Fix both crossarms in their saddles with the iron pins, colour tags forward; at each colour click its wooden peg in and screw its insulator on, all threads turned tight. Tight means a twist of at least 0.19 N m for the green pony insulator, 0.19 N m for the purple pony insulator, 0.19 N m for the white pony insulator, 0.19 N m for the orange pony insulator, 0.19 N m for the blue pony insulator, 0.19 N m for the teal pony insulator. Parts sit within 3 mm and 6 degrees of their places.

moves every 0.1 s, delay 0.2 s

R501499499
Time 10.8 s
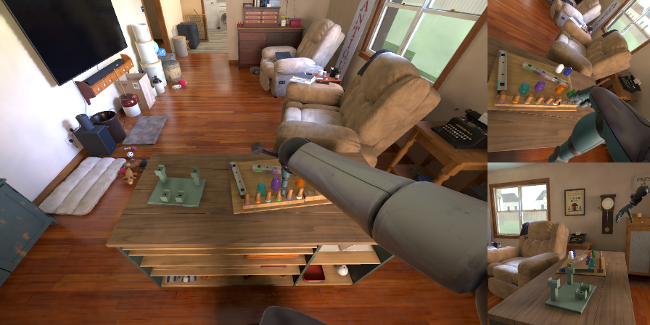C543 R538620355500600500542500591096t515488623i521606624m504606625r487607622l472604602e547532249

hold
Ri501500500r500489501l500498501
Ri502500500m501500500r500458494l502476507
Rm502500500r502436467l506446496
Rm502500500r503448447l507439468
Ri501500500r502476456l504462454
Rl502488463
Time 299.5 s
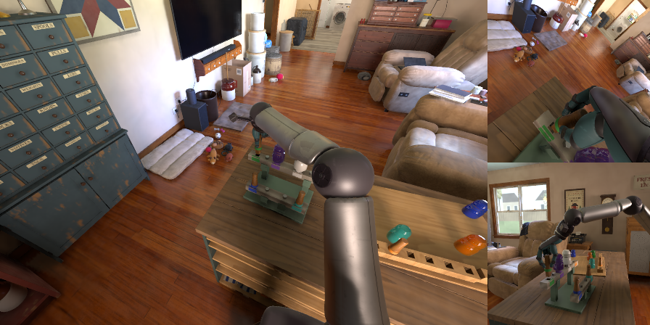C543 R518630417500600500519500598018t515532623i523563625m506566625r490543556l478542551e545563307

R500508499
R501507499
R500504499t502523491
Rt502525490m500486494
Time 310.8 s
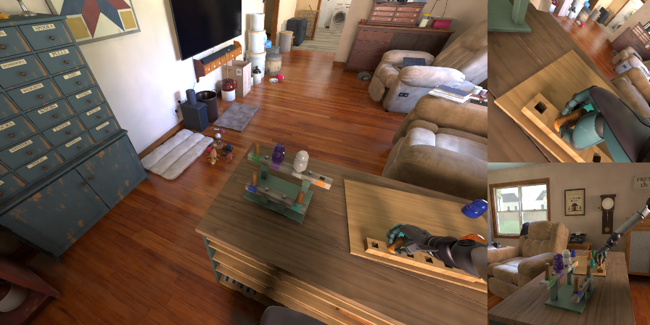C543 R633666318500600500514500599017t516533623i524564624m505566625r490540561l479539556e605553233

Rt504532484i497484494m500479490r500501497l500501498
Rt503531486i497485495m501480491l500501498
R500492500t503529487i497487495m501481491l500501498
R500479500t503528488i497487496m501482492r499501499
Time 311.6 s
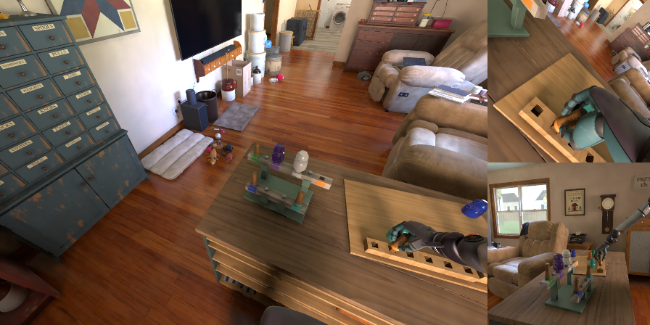C543 R633659319500600500514500599017t515532623i525563624m506566625r490541557l478541551e601551233

R467464537499503500500m500484493r500502499
R461471544500504500500
R459475547500504500500i497489496
R459476548501505500500
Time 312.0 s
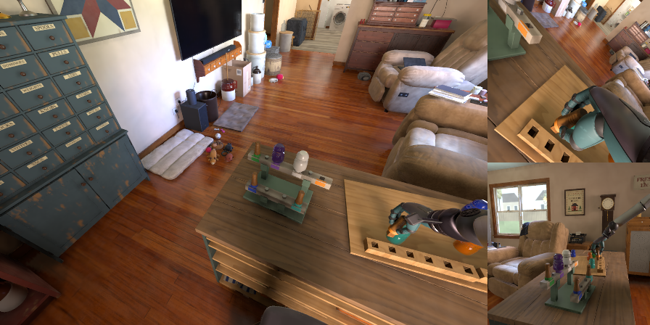C543 R626644327500600499517501599018t515532623i524563625m506566625r490543556l478542551e588542237

R459477548501505500500
R459478548501505500500t503526489i498488496m500483492
R458479548500505500500
R458480548500505500500
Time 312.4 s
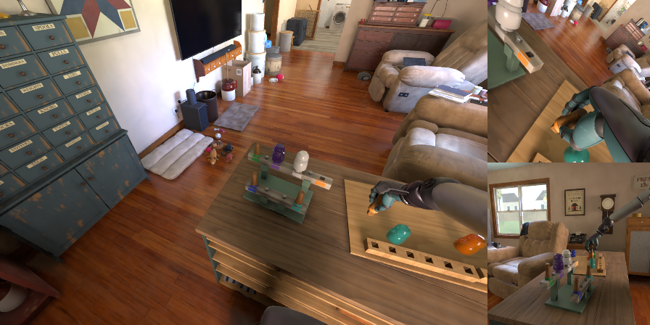C543 R613637343500600500522500597018t515532623i523563625m506566625r490543556l478542551e578537248

R457481548500505500500
R457482548501505500500
R457484549501505500500
R457488549501505500500
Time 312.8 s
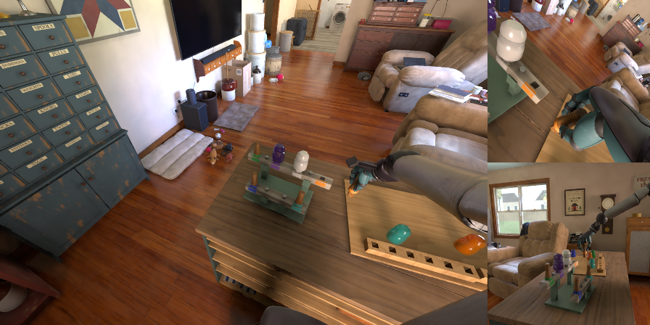C543 R599631360500600499528501596018t515532623i524563625m507566625r490543556l478542551e570536258

R461495545
R469504536500503500500
R480508523
R489507511
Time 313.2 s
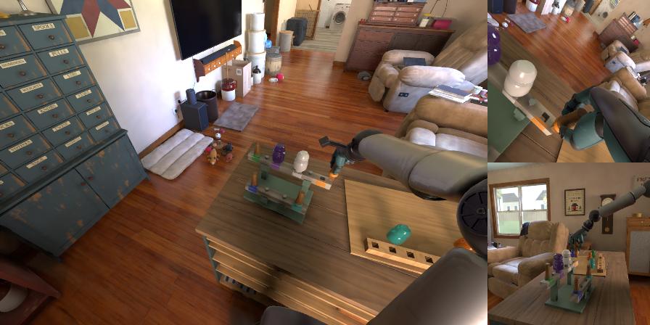C543 R586627376500600500532500595018t515532623i524563625m507566625r490543556l478542551e564538268

hold
hold
hold
hold
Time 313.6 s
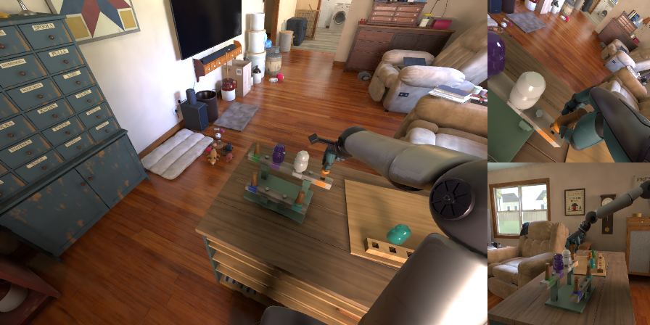C543 R582629380500600500534500594018t515532623i524563625m507566625r490543556l478542551e563540274

hold
R501499499
R502499498
hold
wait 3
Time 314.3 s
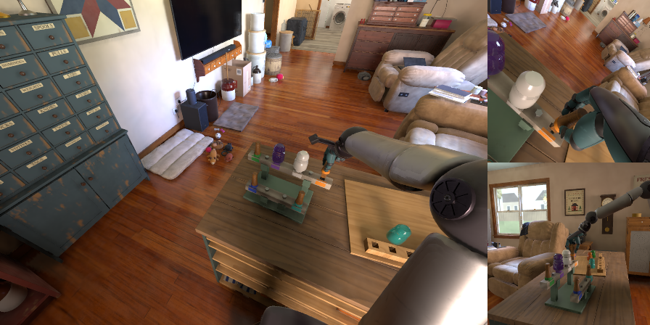C543 R582630380499600500534500594018t515532623i524563625m507566625r490543556l478542551e563540274

R500504498502501500500
R500508497504501499500
R500510497504501499500m499482491
R500509497503501500500
R500508498
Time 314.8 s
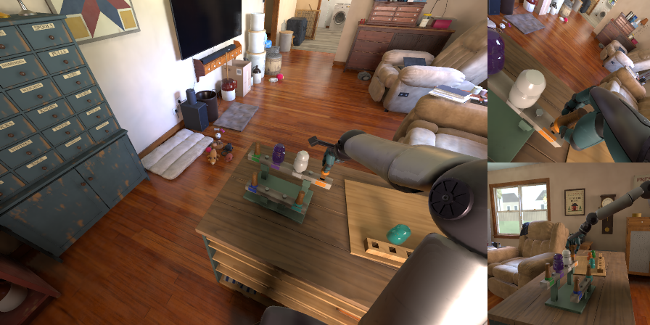C543 R582631380500600502534498594018t515532623i524563625m507566625r490543556l478542551e562540274

R500507498
R501505499
hold
R501503498500500500500t503528489i497487496
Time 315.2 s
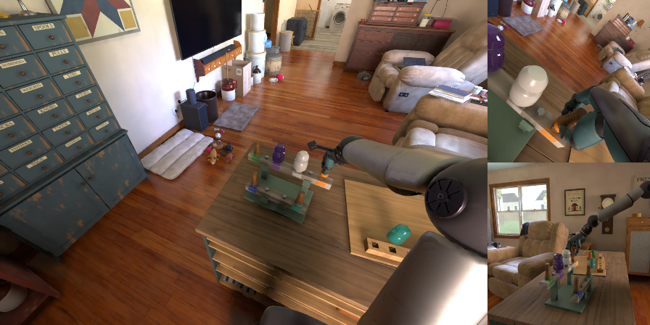C543 R582634380500600504535496594018t515532623i524563624m507566625r490543556l478542551e562540275

hold
hold
hold
R500503499t504527489i498489496
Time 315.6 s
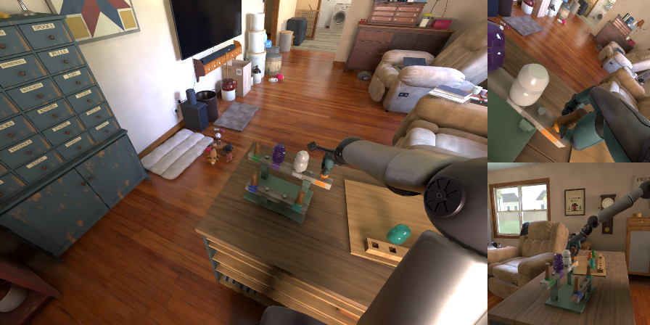C543 R582635380500600504535496594018t515531624i524563625m507566625r490543556l478542551e562540275

R500507499
R500511499
R501513498
R500515498
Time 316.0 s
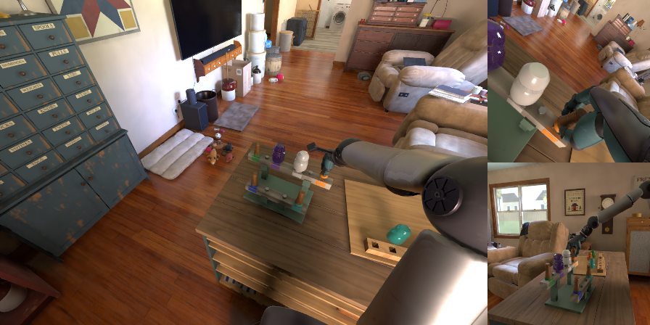C543 R582636380500600504535496594018t515531624i524562625m507565625r490543556l478542551e562540275

R500515498
R500517498
R500519498
R500516498t504528488
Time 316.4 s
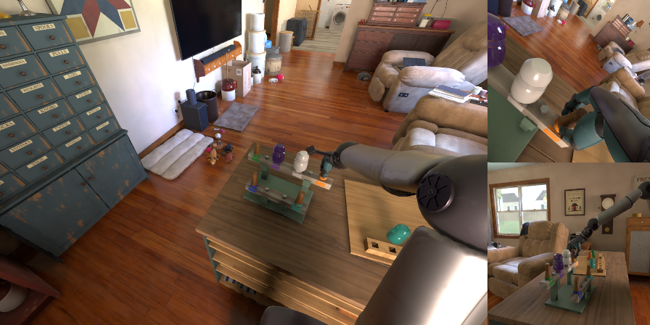C543 R582639380500600505535495594018t515531624i524562624m507565624r490543556l478542551e562541277

R500512498
Rt504531486i498488495m498484493
Rt504533485i497486495m498483493
Rt504535484m499482493
Rt505536483i497485495m500481492
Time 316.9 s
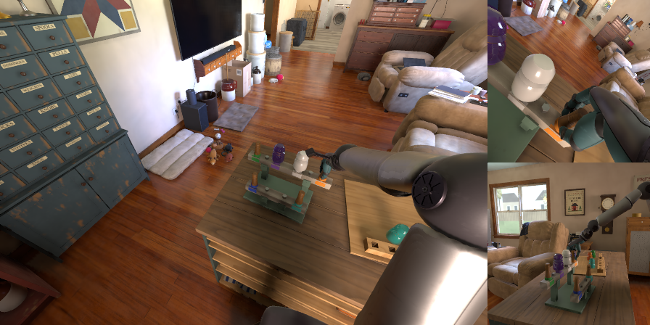C543 R582640381500600506535495594018t515531623i524562624m507565624r490543556l478542551e562541279

R501510498t503519493i499492497m500490496
R501508499t500499500i501500500m500499500
R501505499t500498500i500502500m500502500e504502501
R501503499t500496500i500504500m500504500e504501500
R500490498t500491500i500509500m500509500r500499502l500499501e504497494
R500474498t501490501i500511501m501511502r500496504l500499503
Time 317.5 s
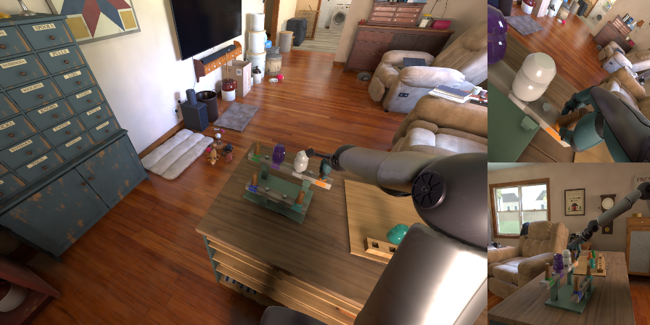C543 R582641380500600505535495594021t514529623i525564624m505566624r490543556l478542551e562542279

R503455497t501492501i499507501m501505501r500499505l500499503
R508445495500501500500t501497501r500499503l501498505
R521450489500503500500t500489500i500511500m500510500r500501504l500500503
R539469480500506500500t500489500i500512500m500511500l500500503
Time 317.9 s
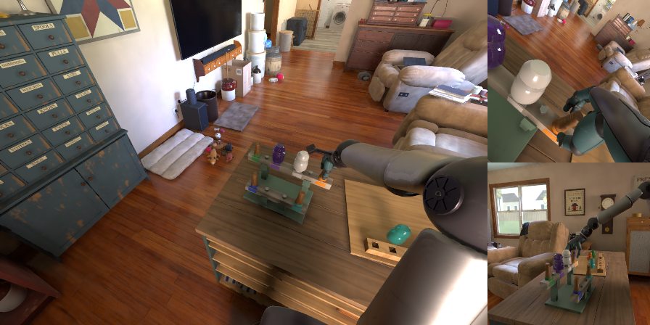C543 R582635380500600504535496594041t515519624i524574625m506576625r490541559l478541553e563540275

R554488473500509500500r500501503l500500502
R562502469500511501500r500500502
R565508468499511501500l501500501
R566510467499511501500r500499501l501500501
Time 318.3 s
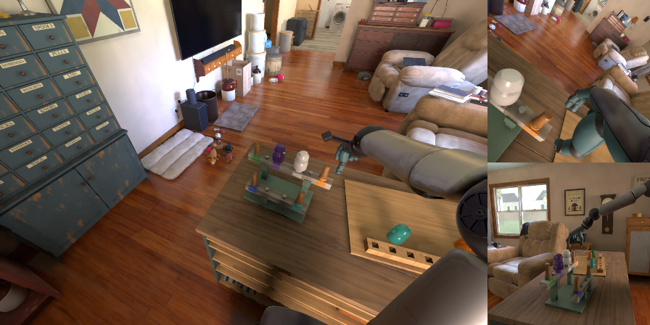C543 R593623375500600504540496591062t515509624i524585625m506585625r490542563l478540557e564537267

R566512467499511500500r500499501
R565513467500511500500
R565514467500511500500r500499501l500499501
R565514467499511500500
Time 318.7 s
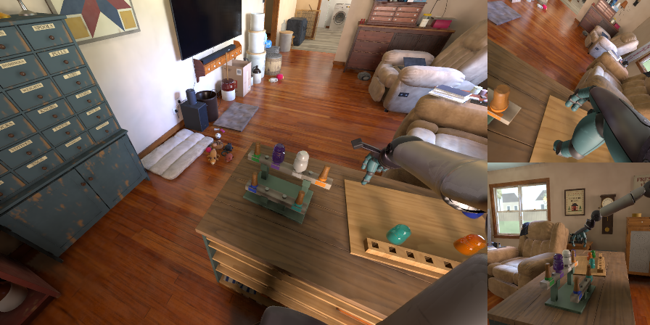C543 R614626364500600503551497586064t515507624i524586625m506586625r490541565l479540559e569538264

R565513467499511500500
R564513468499511500500
R564513468500511500500
R564514468500511500500
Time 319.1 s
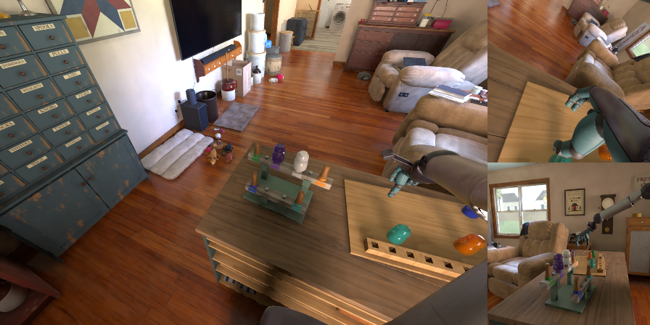C543 R635631354500600503562498579064t515507624i524586625m506586625r490540566l479539560e576540264

R565514467500511500500
R565514467499511500500
R564514467499511500500
R564513468499511500500e533520499
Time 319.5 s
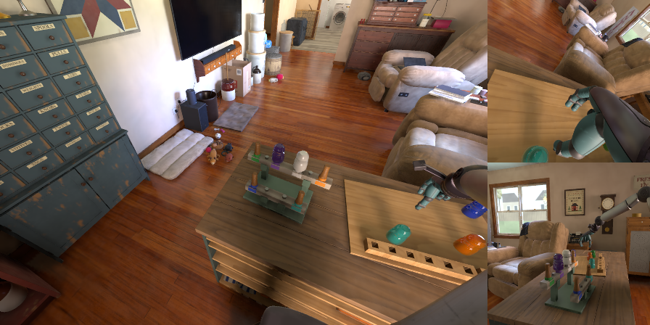C543 R656635343500600502571499570064t515507624i524586625m506586625r490540566l479539560e584543263

R564513468500511499500e533522498
R564513468500511499500e534524499
R564514468500511499500e533527500
R564514468499511500500
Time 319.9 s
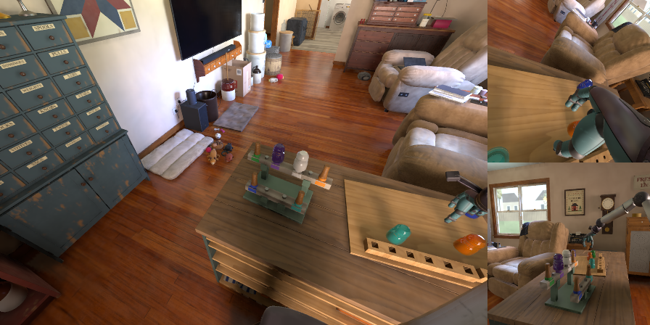C543 R677640333499600501579500561064t515507624i524586625m506586625r490540566l479539560e595550263

R564514468499511500500
R563514468499511500500
R563515468500511499500
R563516468500511499500
